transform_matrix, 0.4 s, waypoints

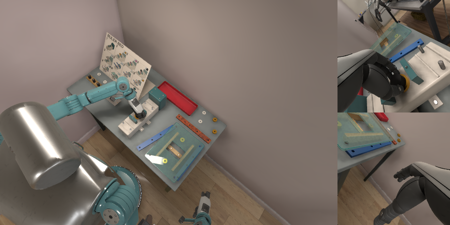R 223 -535 73, 0 0 -100, 100 0 0, 96, tips 15 -12 123, 21 106 124, 4 106 125. L 478 5 94, 0 0 -100, 20 98 0, 23, tips 14 -27 124, 23 -65 125, 4 -65 125. Base. Camera 111 -334 1120, 41 16 -90, 49 -87 7
right matrix: 0.000 1.000 0.000 0.223 1.000 0.000 0.000 -0.535 0.000 0.000 -1.000 0.073; gripper: 0.096; thumb: 0.015 -0.012 0.123; index: 0.021 0.106 0.124; middle: 0.004 0.106 0.125
left matrix: -0.979 0.204 0.001 0.478 0.204 0.979 -0.002 0.005 -0.001 -0.002 -1.000 0.094; gripper: 0.023; thumb: 0.014 -0.027 0.124; index: 0.023 -0.065 0.125; middle: 0.004 -0.065 0.125
base: 0.000 0.000 0.000

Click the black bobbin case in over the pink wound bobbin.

right matrix: 0.000 1.000 0.000 0.224 1.000 0.000 0.000 -0.535 0.000 0.000 -1.000 0.073
left matrix: -0.979 0.205 -0.001 0.478 0.205 0.979 0.006 0.005 0.002 0.005 -1.000 0.082; gripper: 0.008; thumb: 0.017 -0.061 0.111; index: 0.021 -0.047 0.118; middle: 0.005 -0.048 0.118
base: 0.000 0.001 0.000
